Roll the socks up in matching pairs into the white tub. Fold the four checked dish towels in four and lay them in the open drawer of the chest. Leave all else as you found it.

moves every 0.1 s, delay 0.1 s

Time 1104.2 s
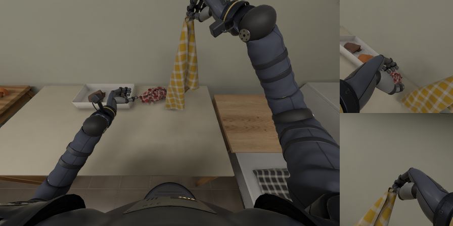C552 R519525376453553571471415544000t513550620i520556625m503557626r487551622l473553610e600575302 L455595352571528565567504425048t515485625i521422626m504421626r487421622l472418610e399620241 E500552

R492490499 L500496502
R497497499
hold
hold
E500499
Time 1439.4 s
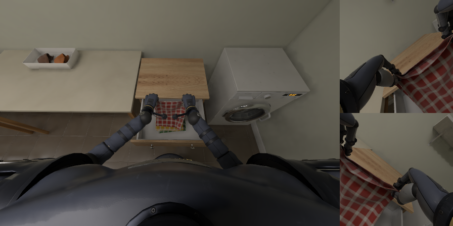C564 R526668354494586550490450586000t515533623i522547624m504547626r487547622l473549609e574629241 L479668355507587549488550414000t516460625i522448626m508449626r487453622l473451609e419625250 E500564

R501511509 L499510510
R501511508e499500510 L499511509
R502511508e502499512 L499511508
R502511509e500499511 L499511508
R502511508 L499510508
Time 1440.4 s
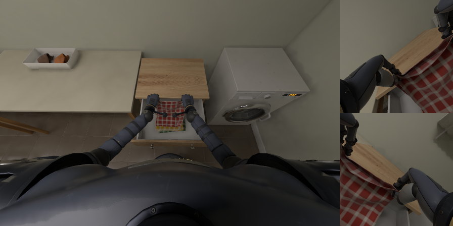C564 R525679361494586550490450586000t515533623i522547624m504547626r487547622l473549609e569629248 L479679362507587549489550414000t516460625i522448626m508449626r487453622l473451609e427626254 E500564

hold
hold
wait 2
R501496498 L498496497
R501492494 L498493494
R502491492 L498491491
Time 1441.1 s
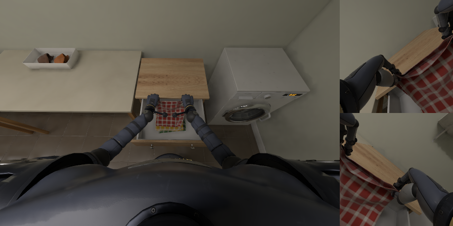C564 R525679361494586550490450586000t515533623i522547624m504547626r487547622l473549609e568629248 L479679361507587549489550414000t516460625i522448626m508449626r487453622l473451609e427626254 E500564

R502490492 L498490491
R502490492 L498490491
R502490492 L498490492
R502490491 L498490491500501501500e488497496
R502489490 L498489490e487497496
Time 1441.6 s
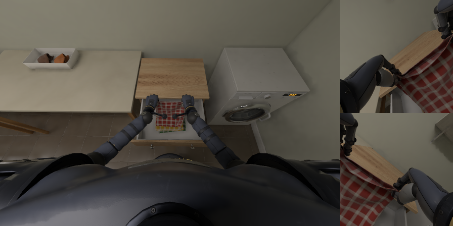C564 R525674356494586550490450586000t515533623i522547624m504547626r487547622l473549609e572629244 L479674357507587549489550414000t516460625i522448626m508449626r487453622l473451609e423626251 E500564

R502488489499499499500 L498488489e489497494
R502488489 L498488488500500500500e490497493
R502487488 L498487488
R502486488 L498487488
R502485487 L498485488
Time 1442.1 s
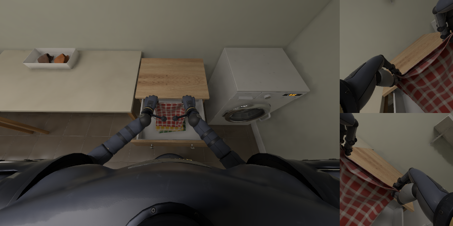C564 R525667350494587549489450586000t515533623i522547624m504547626r487547622l473549609e577628240 L478668350507587550487550414000t516460625i522448626m508449626r487453622l473451609e417625247 E500564

R502486486 L497485487
R502485485 L497485486500501500500
R502484484500501500500e508498489 L498484486
R501484484500502500500e506498488 L498484486500502501500
R501484483500502499500e503498488 L498484486
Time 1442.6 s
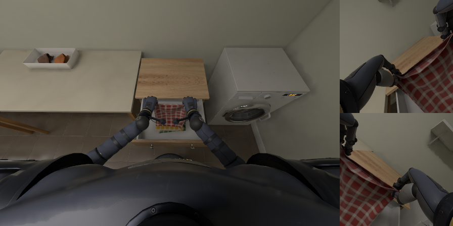C564 R525659342494587549490450586000t515533623i522547624m504547626r487547622l473549609e581627234 L478659343508586550486550415000t516460625i522448626m508449626r487453622l473451609e412623243 E500564

R501484483500502499500e503498487 L498484486500501500500
R502484483500502499500 L498484485500502500500
R502484483500502499500 L498484485
R501484483500502500500 L498484486500502501500
R501485483500502500500 L498485487
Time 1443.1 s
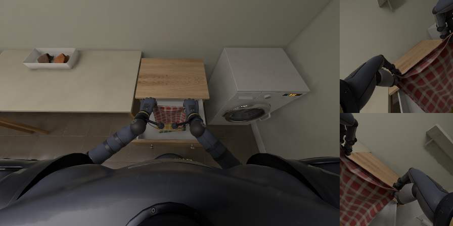C564 R525650333496587550492450586000t515533623i522547624m504547626r487547622l473549609e583626227 L478651335510586550483550415000t516460625i522448626m508449626r487453622l473451609e406620239 E500564

R501485484500502499500 L498485487500501500500
R501486484500502499500 L499485488500502500500e489493498
R501486484500503500500 L499486489e488493500
R501487485500503500500 L498487489501502500500e489494498
R501487486501503499500 L498487489501503500500e490494496
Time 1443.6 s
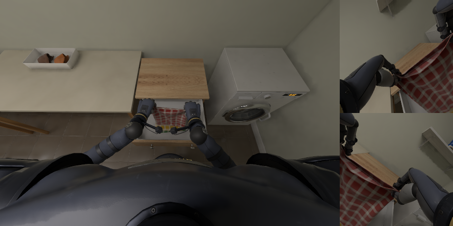C564 R525643324497586550496450586000t515533623i522547624m504547626r487547622l473549609e581625219 L478643328511586549481551416000t516460625i522448626m508449626r487453622l473451609e401617237 E500564

R501488486501503499500 L499487490501503500500
R501489486 L499488491500502500500
R501489488500502500500 L498490492500502500500
R501490489501503500500 L499490493501502500500
R501491489e497497491 L499491493501502500500
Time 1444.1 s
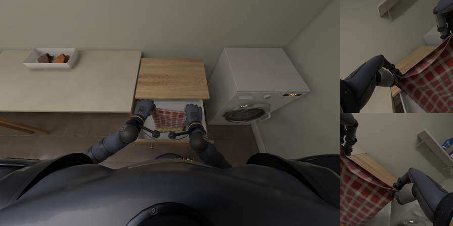C564 R525636317499586551500449586000t515533623i522547624m504547626r487547622l473549609e579624213 L478636323514586550477552417000t516460625i522448626m508449626r487453622l473451609e397615235 E500564

R501491489500502499500e499497492 L498491493501502501500
R501491490500502499500e497497492 L499491493501502501500
R501492491500502500500e496497491 L499492494500502500500
R501493491501502500500e496497491 L499493495500502500500
R500494492501502499500e497498492 L499493496
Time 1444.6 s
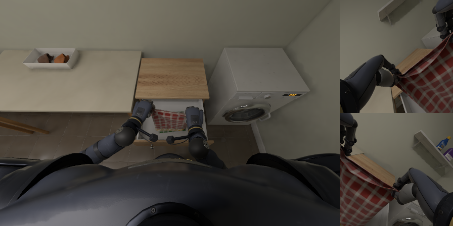C564 R525631311501585552503448585000t515533623i522547624m504547626r487547622l473549609e577622207 L478632319516585550474553419000t516460625i522448626m508449626r487453622l473451609e394612234 E500564

R501496495 L499495497
L499498499
hold
R501500500
hold
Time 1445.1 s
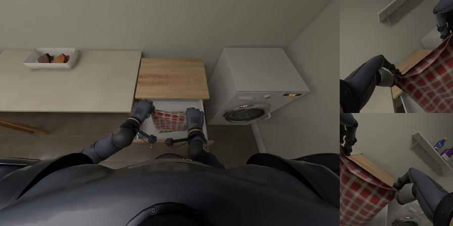C564 R525629309503585553504447585000t515533623i522547624m504547626r487547622l473549609e577621205 L478630317517585550473553420000t516460625i522448626m508449626r487453622l473451609e393611234 E500564

hold
hold
hold
hold
hold
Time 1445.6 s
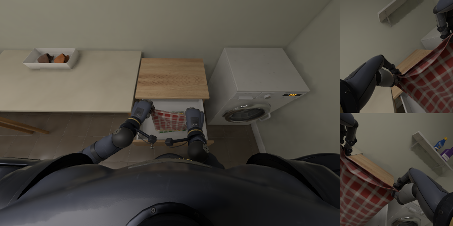C564 R524629309503585553504447585000t515533623i522547624m504547626r487547622l473549609e576621205 L478630317517585550473553419000t516460625i522448626m508449626r487453622l473451609e393611234 E500564

hold
hold
hold
hold
hold
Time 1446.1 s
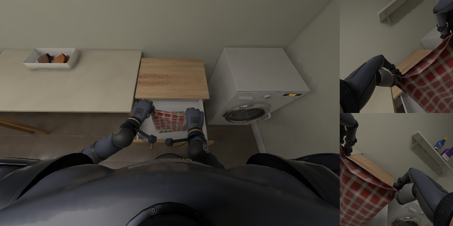C564 R524629309503585553504447585000t515533623i522547624m504547626r487547622l473549609e576621205 L478630317517585550473553419000t516460625i522448626m508449626r487453622l473451609e393611234 E500564

hold
hold
hold
hold
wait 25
R501504501 L499504502
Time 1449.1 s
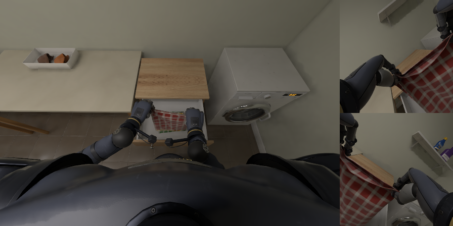C564 R524629309503585553504447585000t515533623i522547624m504547626r487547622l473549609e576621205 L478630317517585550473553419000t516460625i522448626m508449626r487453622l473451609e393611234 E500564

R501509502499500500500 L500508503
R501511503 L500510504
R501511503499500500500 L500511504
R501511503 L500511505
R500511504499501500500 L500510505499500501500
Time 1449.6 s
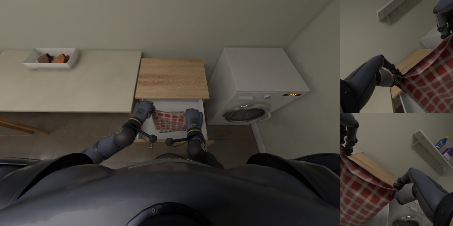C564 R524634310502585552504448585000t515533623i522547624m504547626r487547622l473549609e577621205 L478634318517585550473553419000t516460625i522448626m508449626r487453622l473451609e394612233 E500564

R500511505499500500500 L500510505
R501511506 L500511505
R501512507499499500500 L500511507499499500500
R501511508499499500500 L500511507
R501512510499499500500 L500511508500499500500
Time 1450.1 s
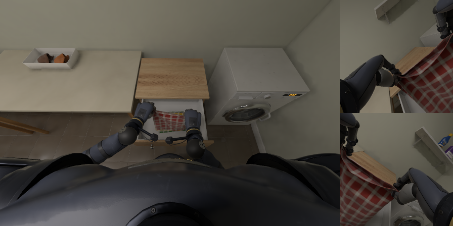C564 R524640312502586551504449586000t515533623i522547624m504547626r487547622l473549609e577622207 L479640321516586549473551419000t516460625i522448626m508449626r487453622l473451609e396614234 E500564

R501512511499499500500 L500512509500498500500e504503505
R502512512499498500500 L500512509499498500500e505504506
R501512513499498500500 L500512509
R501512514500498500500 L500512510500498501500
R501512514500498500500 L500511511500497501500
